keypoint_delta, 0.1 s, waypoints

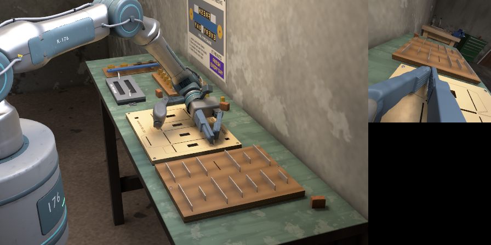R 59 631 1262, 28 31 -91, -95 -3 -31, 1. Base. Camera 651, -1 42 91, 100 3 0

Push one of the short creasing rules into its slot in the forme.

R499505501496496498504496501 B501500500
